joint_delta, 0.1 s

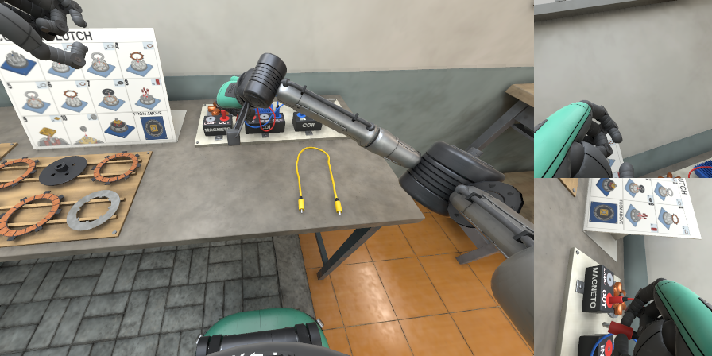R joints 74 24 -63 99 32 -67 0, 613 11 111, 53 -22 -82, 54 84 12, 2, tips 18 34 106, 18 57 108, 7 45 62, -10 43 56, -22 42 51. L joints 35 38 12 128 57 -69 28, 526 229 310, 55 -51 -66, -78 -2 -63, 14, tips 17 -26 106, 17 -67 108, 7 -43 74, -10 -40 66, -21 -39 59. Torso joints 222. Base. Head -6 42. Camera 147 -8 406, 63 -8 -77, -10 -99 2

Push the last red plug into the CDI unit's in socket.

R503529476511457537450498t500506497i501492496m500500500r500500500l501499500 L500500500500500500500501t500500500i500499500m500500500r500500500l500500500 B500500500
